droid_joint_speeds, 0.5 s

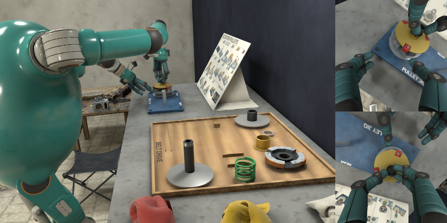R joints 97 21 -63 52 -99 95 151, 580 -11 96, 0 0 -100, 20 98 0, 12, tips 0 -16 145, 12 13 146, -12 14 147. L joints 77 50 -76 118 -150 66 4, 521 47 45, 65 -27 -71, -14 -96 24, 80, tips 0 49 146, 12 -48 147, -12 -48 147. Torso joints 468. Base. Camera -317 -1100 441, 60 72 -34, 75 -66 -7

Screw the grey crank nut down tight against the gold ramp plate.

[0.03, 0.00, -0.07, -0.04, 0.07, -0.04, -1.75, 0.80, 0.000, -0.009, 0.000, 0.000, 0.015, 0.000, 0.000, 0.016, 0.000, 0.01, -0.04, -0.01, -0.10, 0.04, -0.04, -0.05, 0.37, 0.000, 0.000, 0.000, 0.000, 0.000, 0.000, 0.000, 0.000, 0.000, 0.000, 0.000, 0.000, 0.000]
